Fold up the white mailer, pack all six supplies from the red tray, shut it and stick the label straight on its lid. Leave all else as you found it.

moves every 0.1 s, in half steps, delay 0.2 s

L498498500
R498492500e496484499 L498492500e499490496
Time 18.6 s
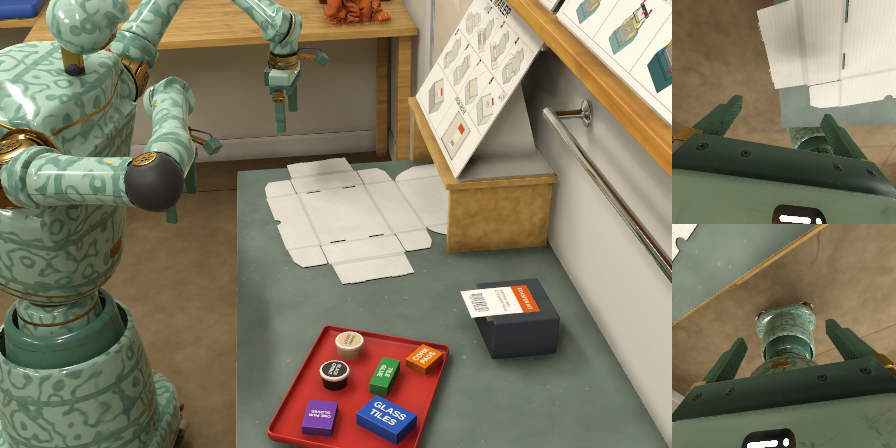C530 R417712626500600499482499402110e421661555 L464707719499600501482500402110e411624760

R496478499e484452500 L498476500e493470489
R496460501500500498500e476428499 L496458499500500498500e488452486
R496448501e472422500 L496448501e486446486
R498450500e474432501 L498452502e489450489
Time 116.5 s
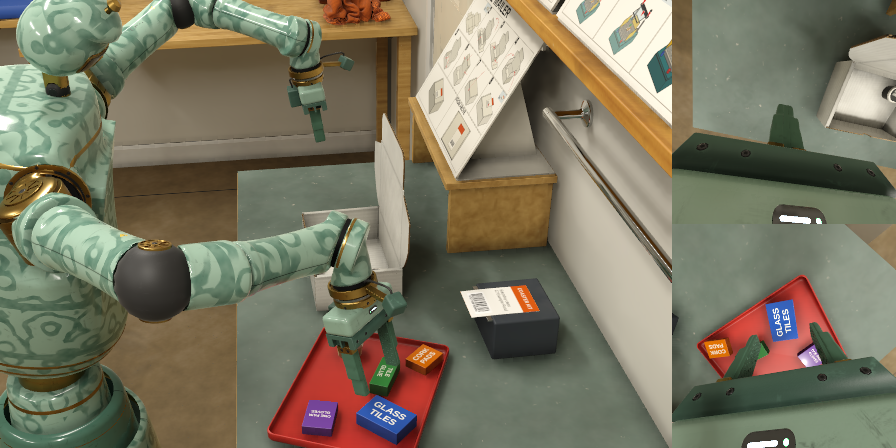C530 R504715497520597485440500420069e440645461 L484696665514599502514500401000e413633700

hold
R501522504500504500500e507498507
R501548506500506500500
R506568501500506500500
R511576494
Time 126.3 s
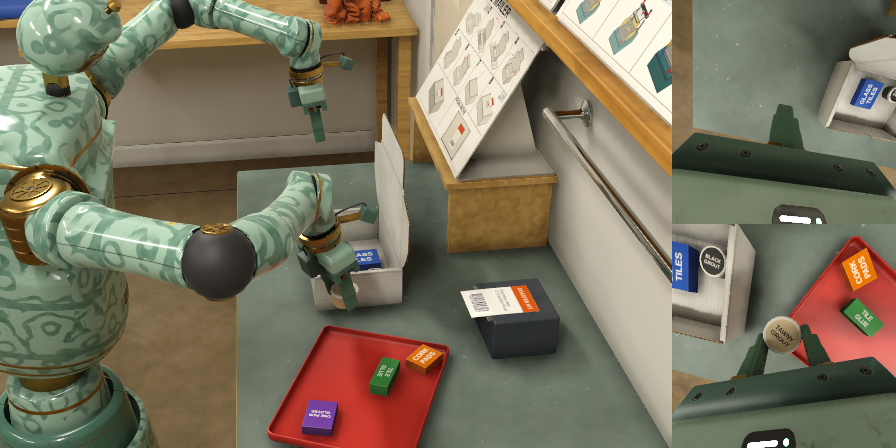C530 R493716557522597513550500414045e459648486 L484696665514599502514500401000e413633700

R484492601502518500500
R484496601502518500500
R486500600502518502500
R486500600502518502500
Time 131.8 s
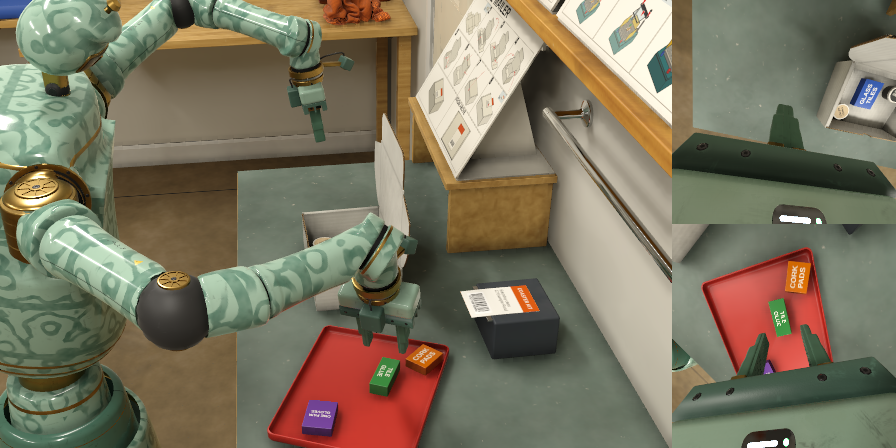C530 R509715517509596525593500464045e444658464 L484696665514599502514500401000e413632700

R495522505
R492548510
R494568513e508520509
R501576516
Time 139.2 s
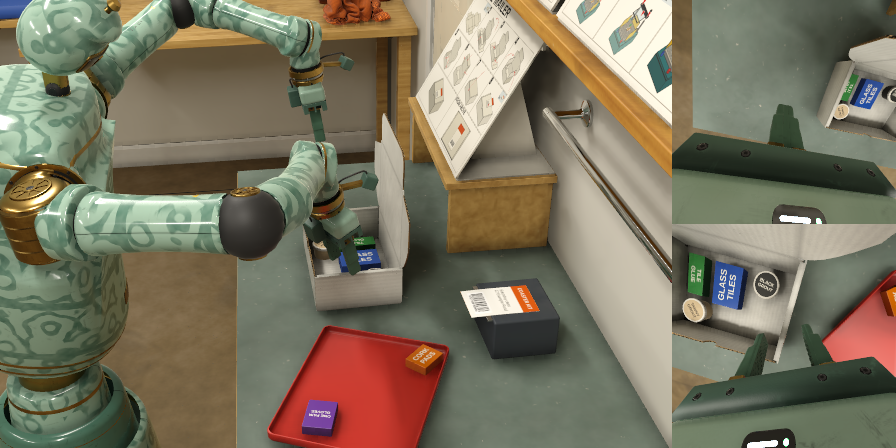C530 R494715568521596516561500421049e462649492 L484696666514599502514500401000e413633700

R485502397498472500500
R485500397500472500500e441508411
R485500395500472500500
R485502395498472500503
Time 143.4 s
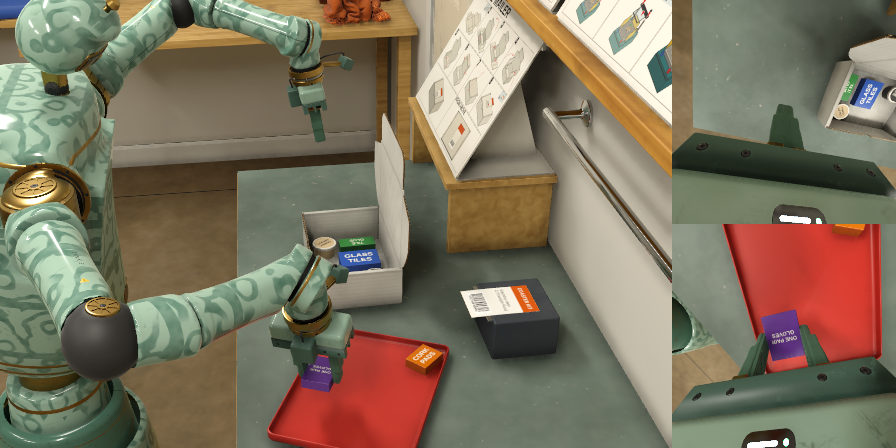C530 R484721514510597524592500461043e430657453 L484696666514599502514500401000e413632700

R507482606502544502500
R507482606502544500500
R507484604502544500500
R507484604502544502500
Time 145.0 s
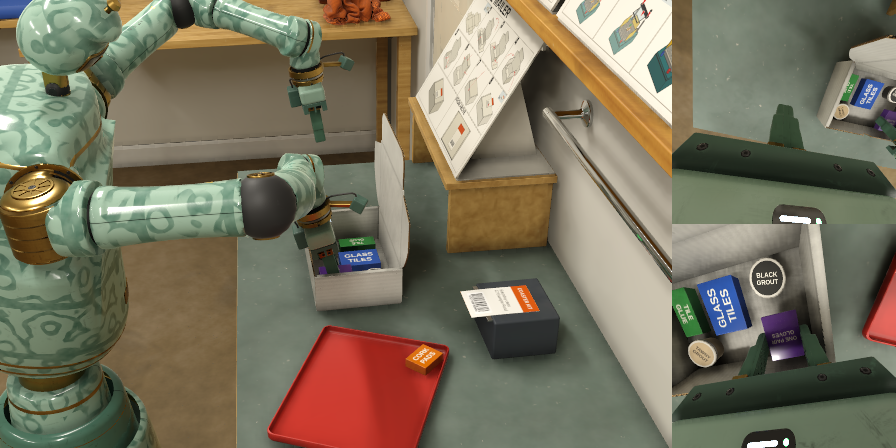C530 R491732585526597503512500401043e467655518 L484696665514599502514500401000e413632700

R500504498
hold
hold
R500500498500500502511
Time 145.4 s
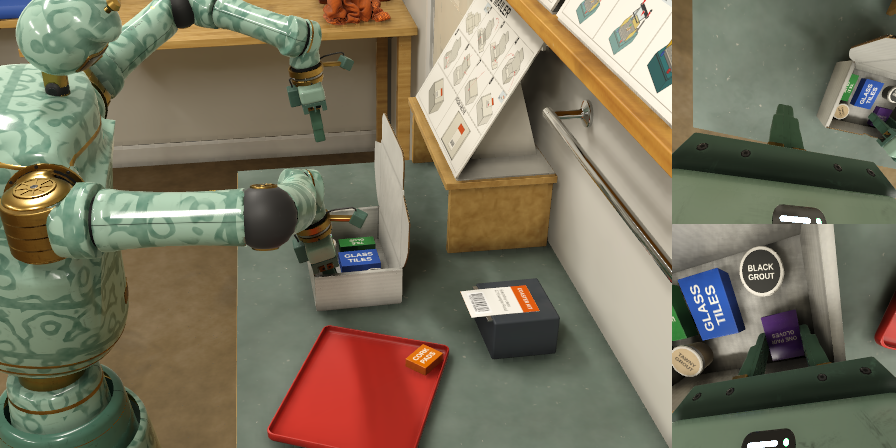C530 R491736585526596503512500401043e467657518 L484696666514599502514500401000e413632700

hold
hold
hold
R498474500e500476500
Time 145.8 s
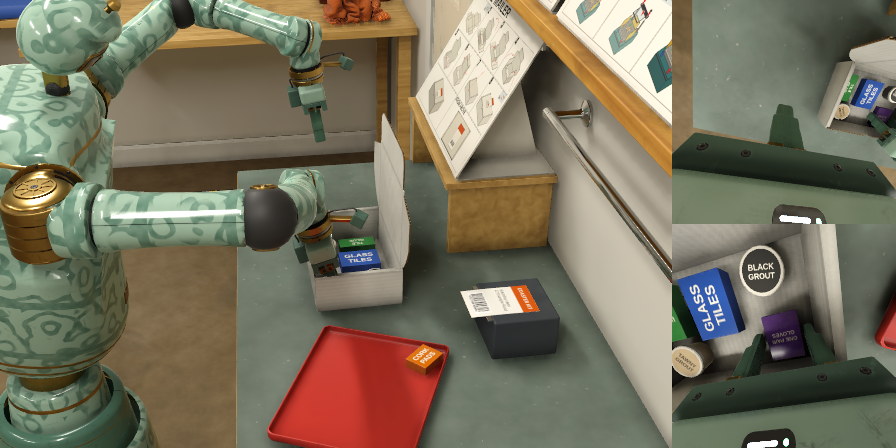C530 R491736585525597503512500401054e467657518 L484696666514599502514500401000e413632700

R498430498
R502404489500504500500
R509406472500512500500
R519434448498524500503
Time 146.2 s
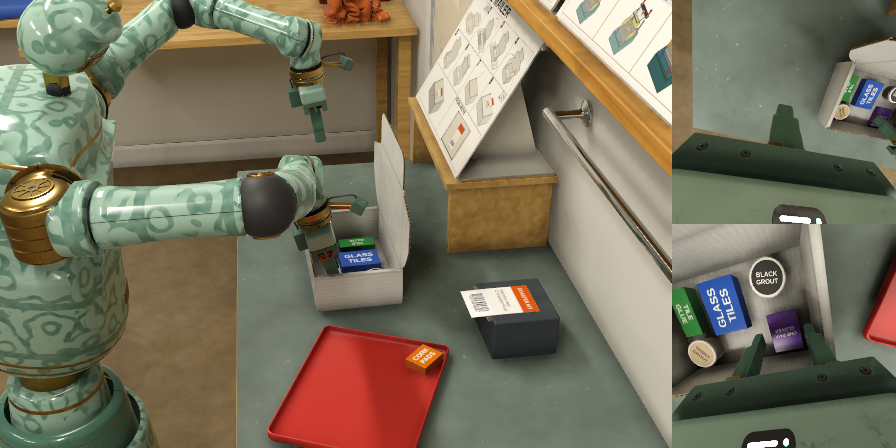C530 R492724584526597503511500401054e466648516 L484696666514599502514500401000e413633700

R532468417498538500500
R541492401500544502500
R548500398500546502500
R555500402498546500500
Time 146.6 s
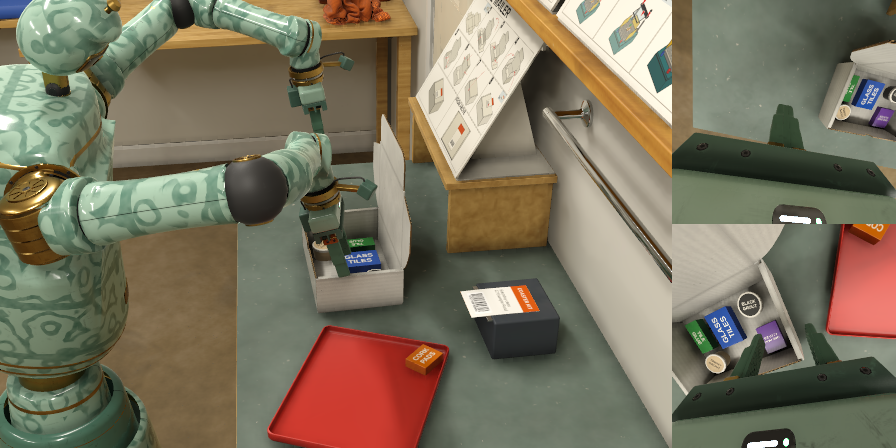C530 R498715569526597497486501401057e464641505 L484696666514599502514500401000e413633700

R562500407498544500500
R567500410500542500503
R568500414500542500500
R563498423498538500500
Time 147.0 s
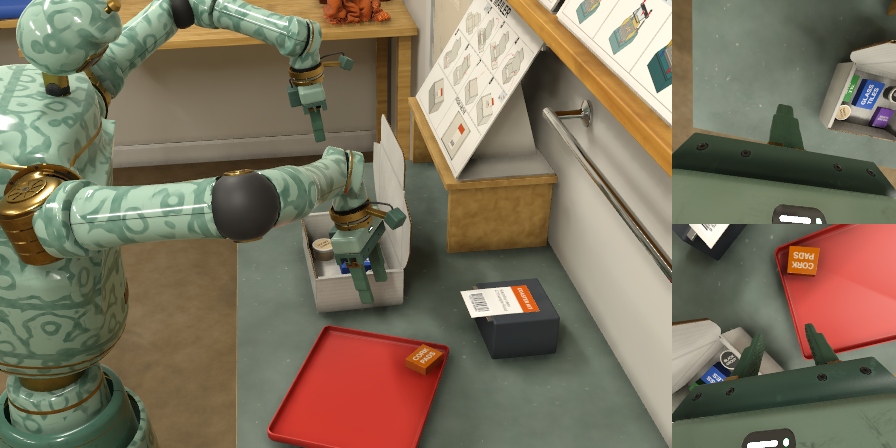C530 R511715548523597489454500411060e462642496 L484696666514599502514500401000e413633700

R552498438498530498500
R533500459500520498500
R513500481
hold
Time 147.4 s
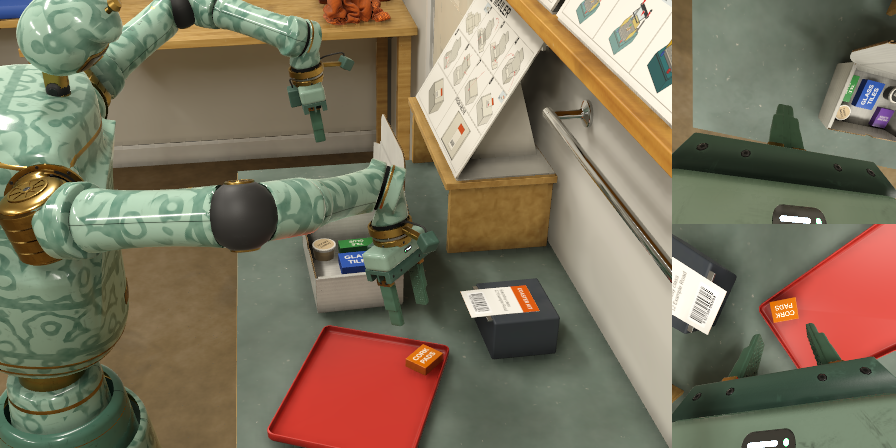C530 R522715535519597484435500424060e462644495 L484696666514599502514500401000e413633700

hold
hold
hold
R503514495502500502500
R508532488505500505500
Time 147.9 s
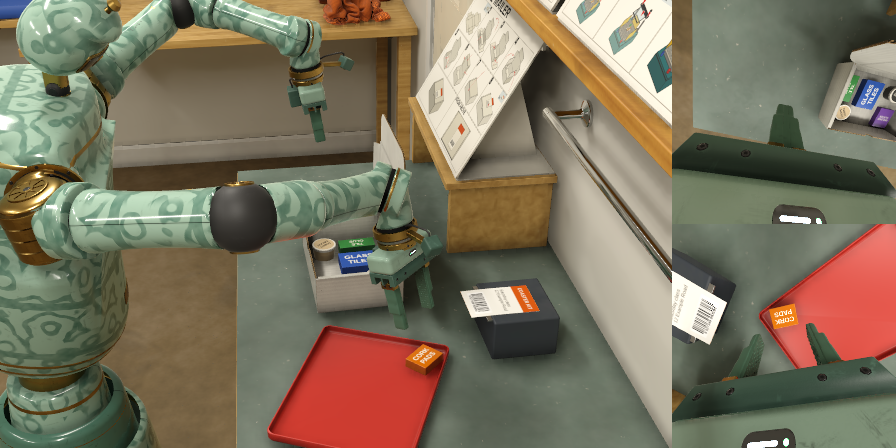C530 R522715534520597483435500424060e462644495 L484696665514599502514500401000e413633700

R513550481506500509500
R512556479508500509500
R508550486505500505500
R503538495502500502500
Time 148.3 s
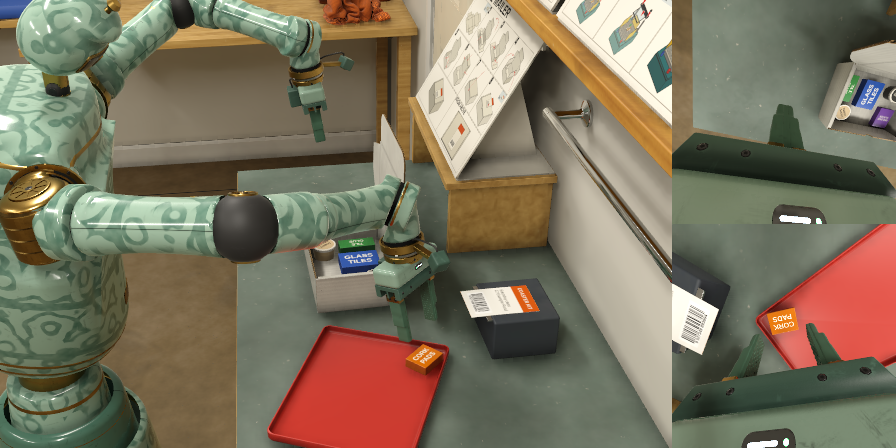C530 R524724531515598487435499424060e463651495 L484696665514599502514500401000e413633700

R500522500
hold
hold
hold
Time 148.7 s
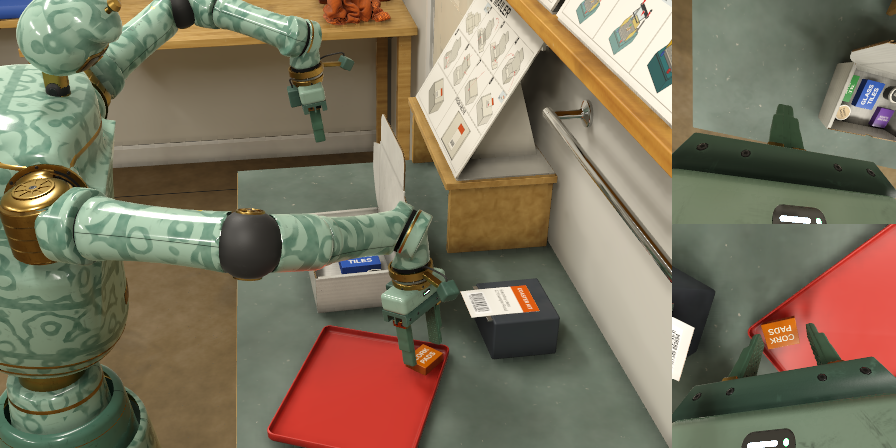C530 R525731530513598488435500424060e463654495 L484696666514599502514500401000e413633700

R500504500
R504510501
R504514501
R500516502
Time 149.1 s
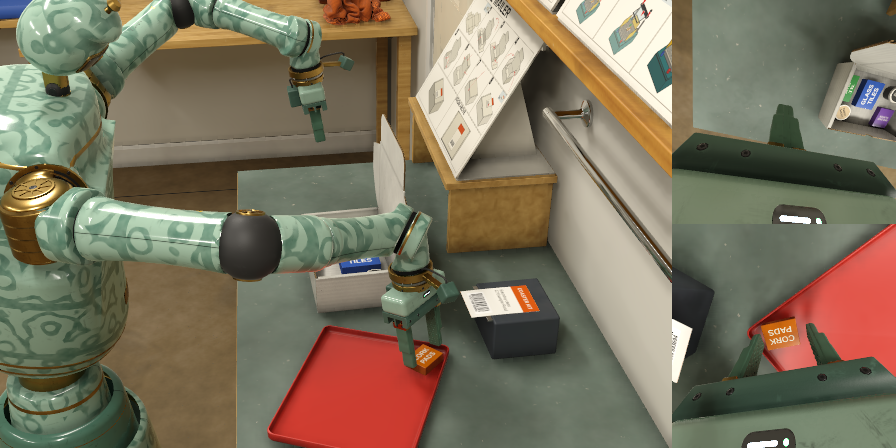C530 R525732530513598489435500424060e463655496 L484696665514599502514500401000e413633700

R498514500
R498510500
R500506500
hold
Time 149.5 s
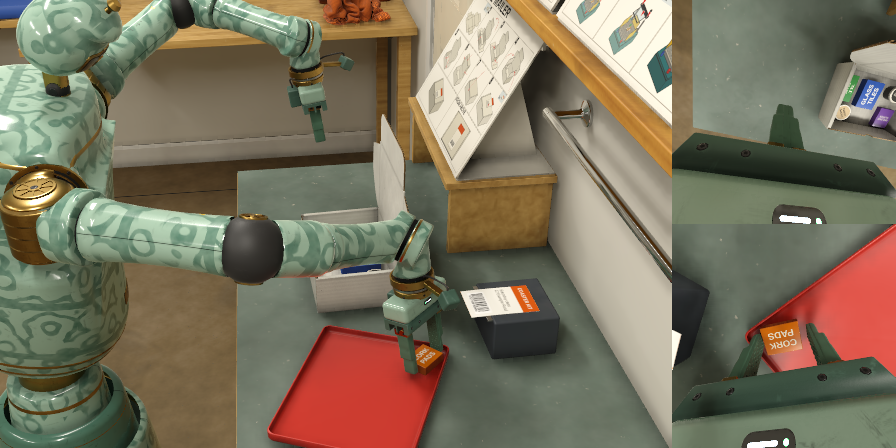C530 R526735530513598488435500424060e464657497 L484696665514599502514500401000e413633700

hold
R498498498500500500476
hold
hold
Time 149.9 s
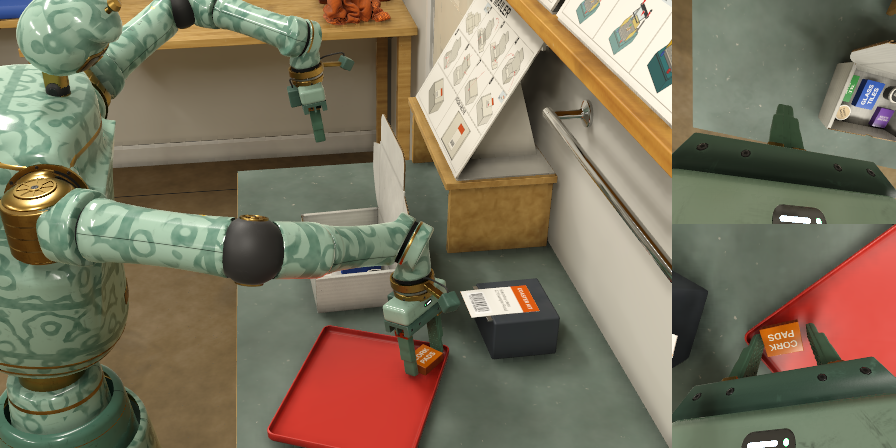C530 R526735530513598488435500424055e464657497 L484696665514599502514500401000e413633700

hold
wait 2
R500472500e498478498
R497446505
R481432520500492500500
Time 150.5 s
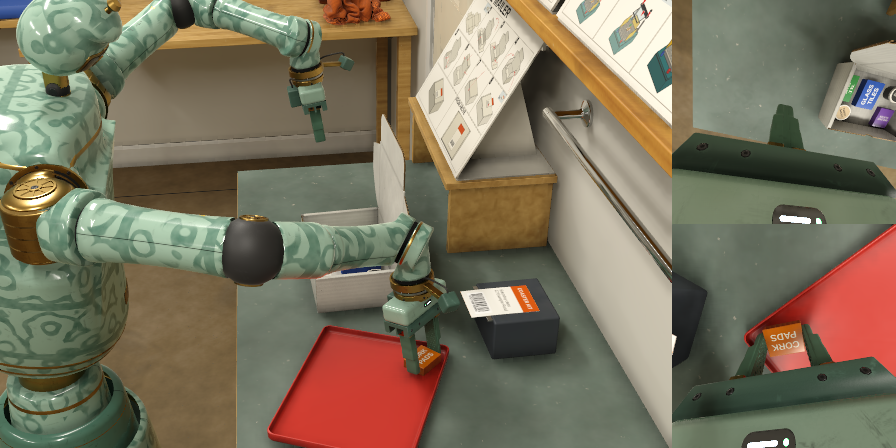C530 R526733530513598489435500424048e464656497 L484696665514599502514500401000e413632700

R462434539500484500500
R448448558500480500500
R437464568500476502500
R432474573500472502500
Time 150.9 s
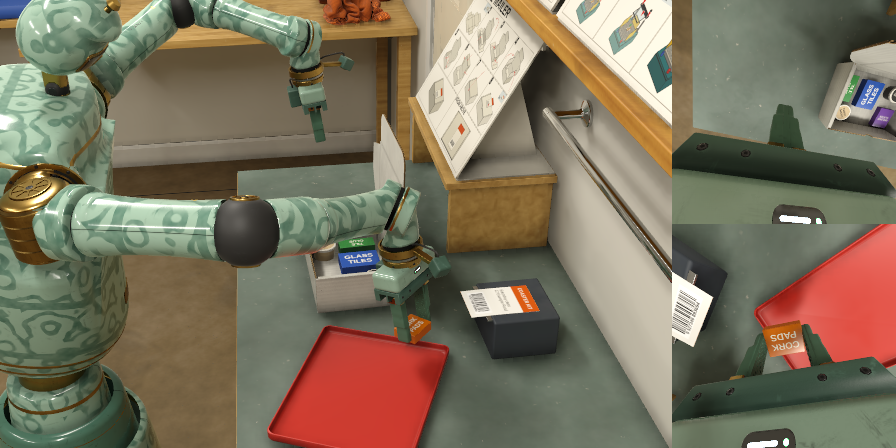C530 R519720538515598490442501418048e462647495 L484696665514599502514500401000e413632700

R433476577500472502500
R436478581500472500500
R441480586500470500500
R445486589500468502500
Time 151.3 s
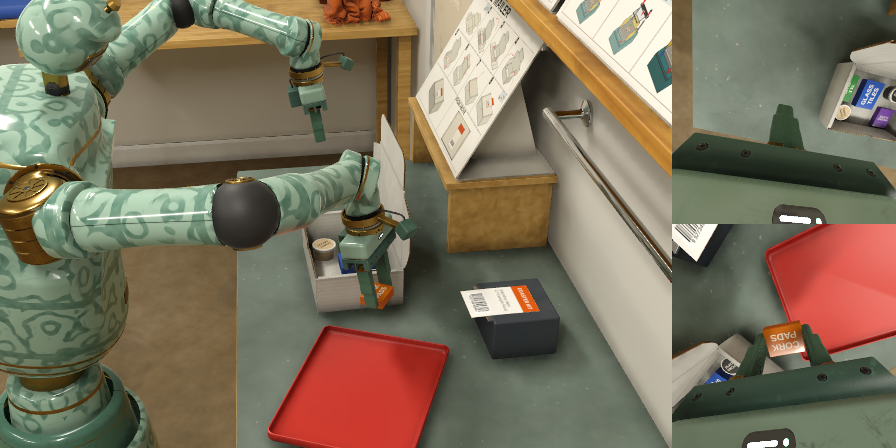C530 R505715555517598493460500408048e463642498 L484696665514599502514500401000e413632700

R452492592500468502500
R458496595500468500500
R463498596500466500500
R465498598502466500500
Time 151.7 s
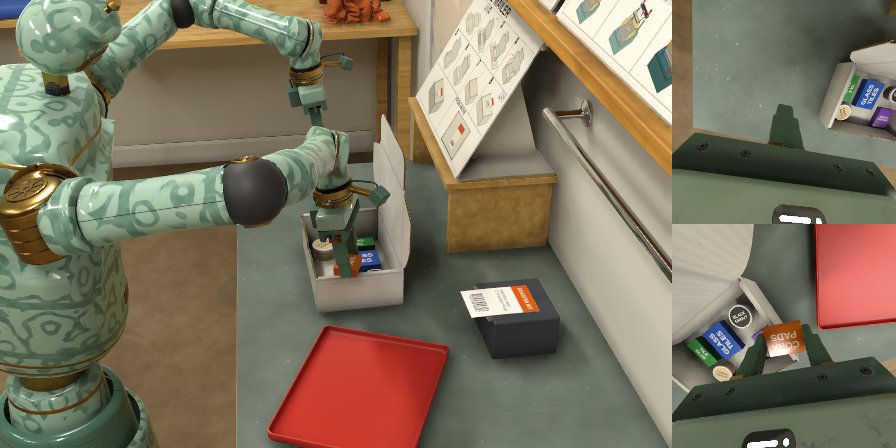C530 R495713575517598497483499401048e465641511 L484696665514599502514500401000e413632700

R467502596502468500500
R471518585502472500500
R476540569502476500500
R487568539502486500500
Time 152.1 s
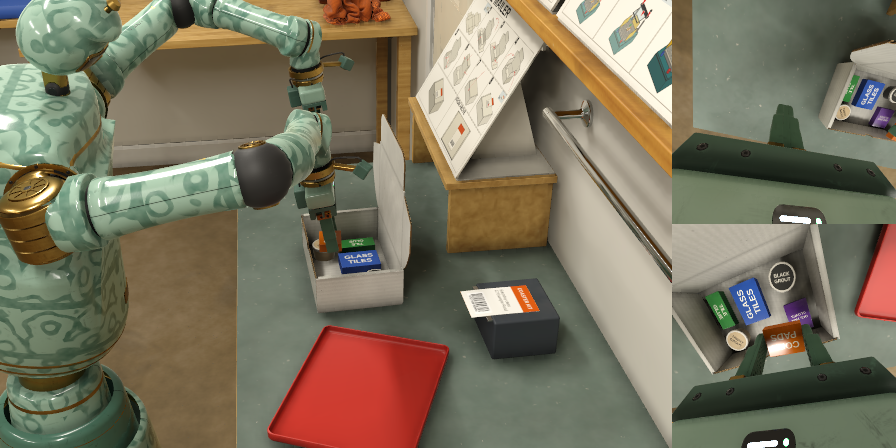C530 R489715595517599501507499400048e466644526 L484696666514599502514500401000e413632700

R494588513
R498580500
R500558498
R500532498
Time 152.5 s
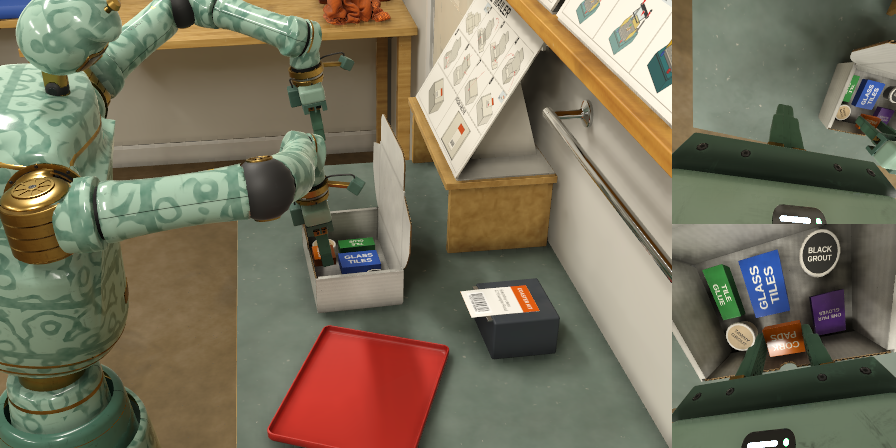C530 R487731600517599502514500401048e466655532 L484696665514599502514500401000e413632700

R500514498
hold
R500500498
hold
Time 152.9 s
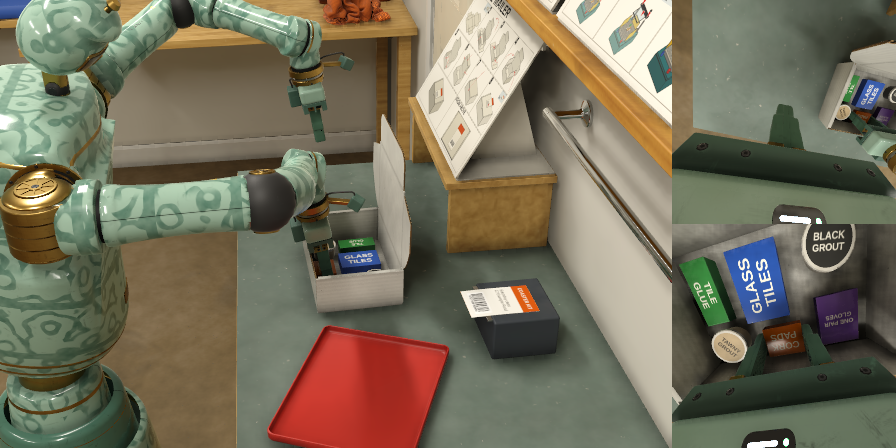C530 R487736600517599502514500401048e466658532 L484696666514599502514500401000e413632700

hold
R500498498500500500511 L507482482
R500492500 L518462464
R500454498 L527444448
R499414496 L534434439
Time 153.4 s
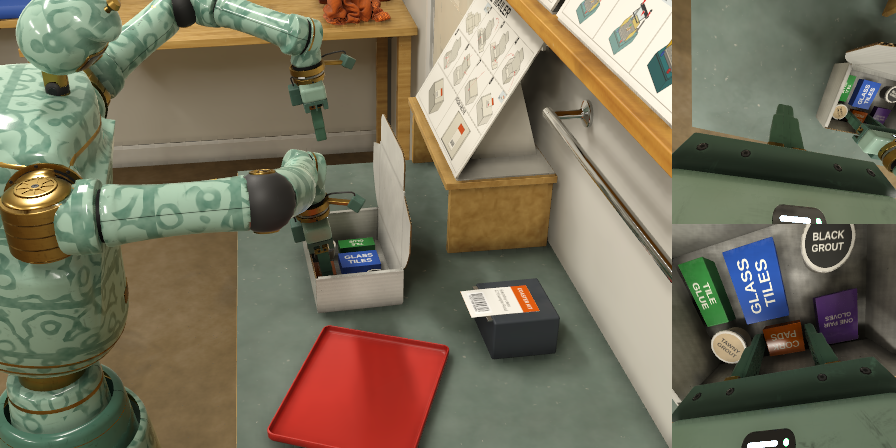C530 R487735600517599502514500401059e466658532 L486692662514599502514500401000e416630697

R502396489500494500500e498430480 L535430435
R508400478500486502491 L534428433500500498500
R520416452501472504500 L534430433
R530430429503458506492 L536432432
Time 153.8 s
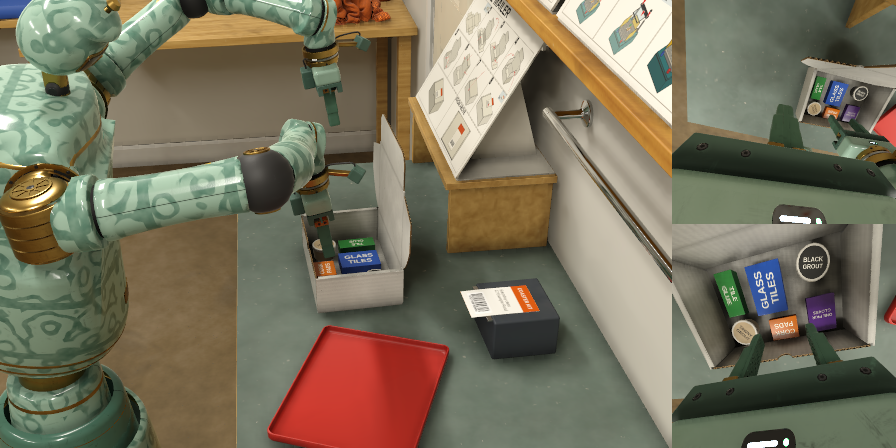C530 R488715598516599504518501402050e466645527 L493677648514599502514500401000e424622685

R534438419503452506500 L542438431502500498500
R534442417501450506492 L548446430
R532442417501450506500 L558460430
R534442417503448506497 L565476433e554532397
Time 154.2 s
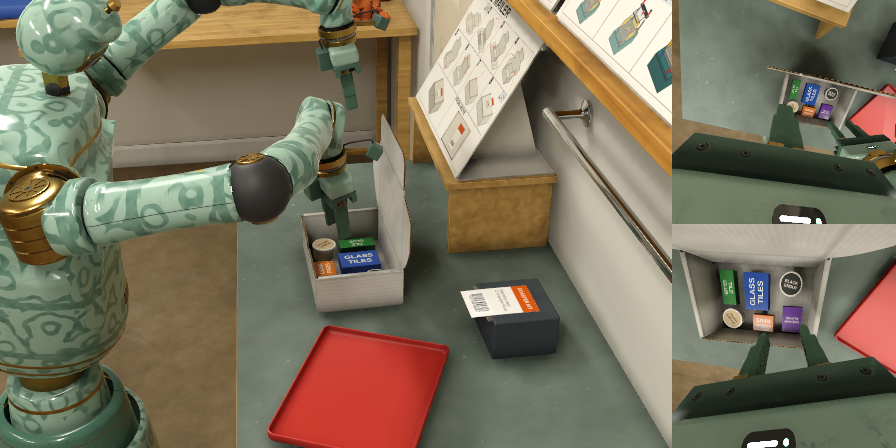C530 R494701582509599510549504413034e465643509 L503664634515599503514501401000e432617668

R539444422503444506500 L561490444e551548401
R545448433501438504507 L549498458e534546410
R552458462500432498500 L527500479
R557472492501428492508
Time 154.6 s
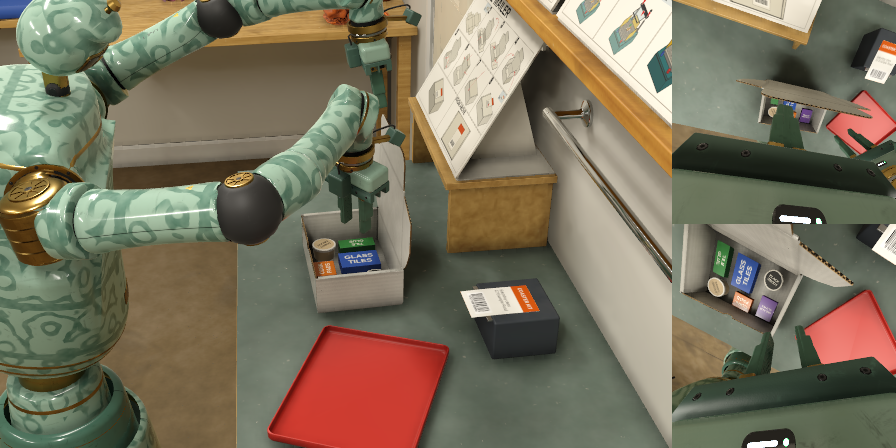C530 R503690566500599514580509441038e463643499 L516660621515599502514500401000e442625646

R561482509500428490500
R561486513500428488506
R551492511500438488500
R538494509500452490500
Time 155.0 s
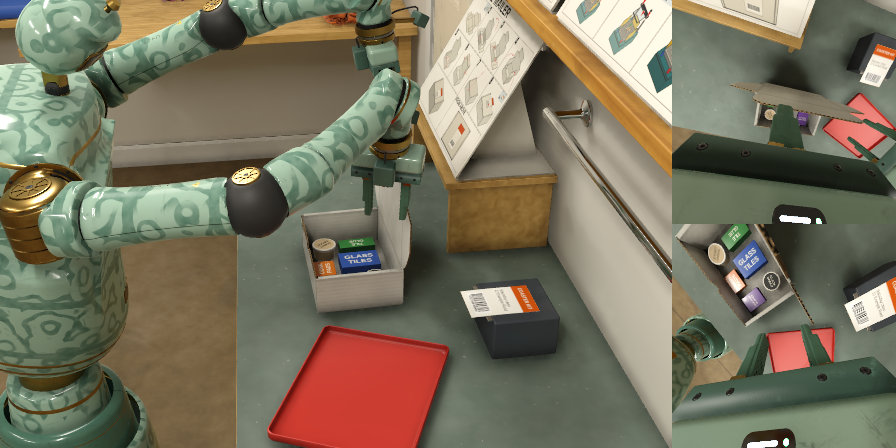C530 R516684566497599514600504491052e466645510 L517661621515599503514500401000e443626643

R521496506501474494500
hold
R502500500
hold
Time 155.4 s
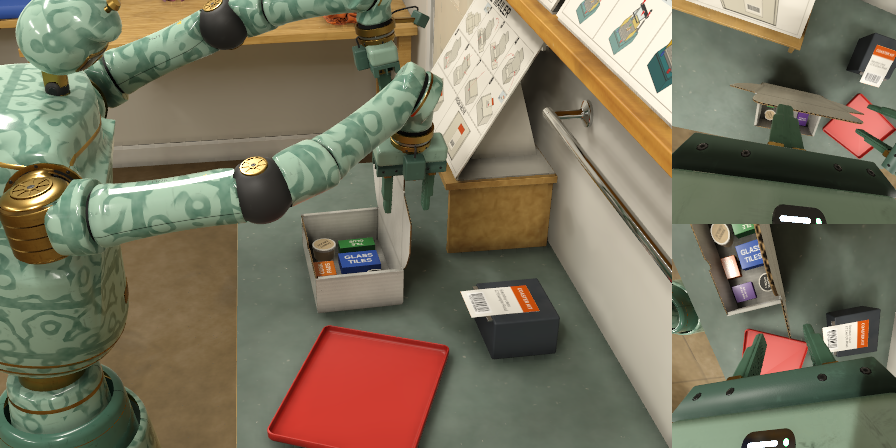C530 R521683567498599514599500513052e466646518 L517661620516599503514501401000e443626643

hold
hold
R498498500
hold
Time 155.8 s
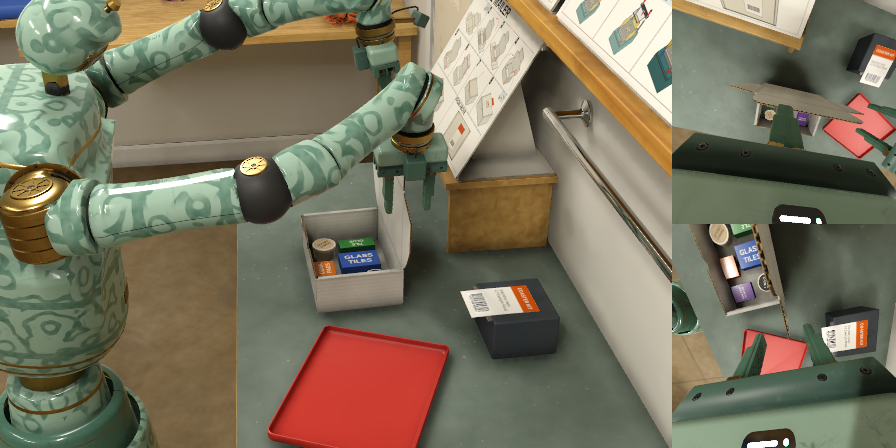C530 R521683567498599514599500513052e466646518 L517661620516599503514501401000e443626643

R498498500
hold
R498498500
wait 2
L502516500
L504532501e509522515
L502534502
L498524500
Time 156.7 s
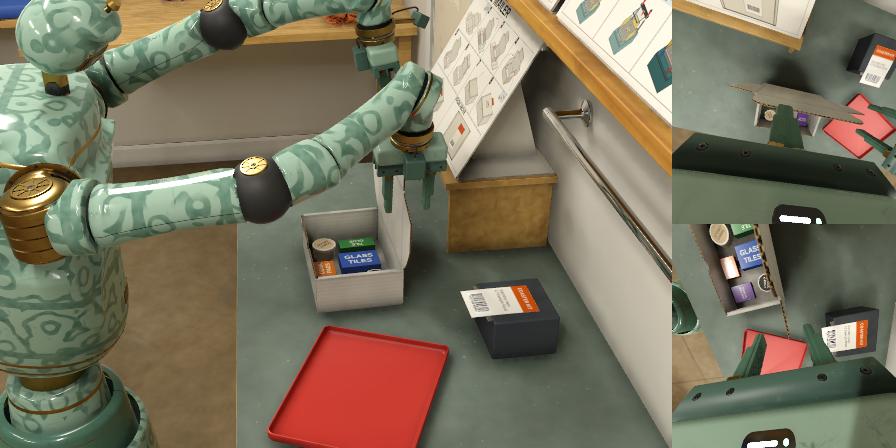C530 R521683567498599514599500513052e466646518 L517663620516599503514501401000e443628645

L496510499
hold
hold
hold
